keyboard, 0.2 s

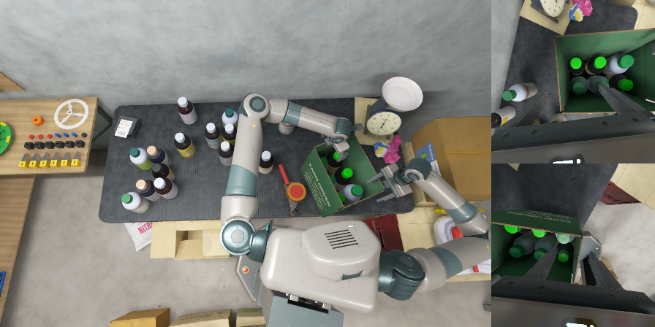R 567 1171 270, -16 99 -6, 35 0 -94, 80. L 386 1149 474, 17 98 12, 44 3 -90, 128. Base. Camera 2279, -2 95 32, 100 2 0

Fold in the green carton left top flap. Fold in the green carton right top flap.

R> a9 f6 w25 L> f28 s4 e1
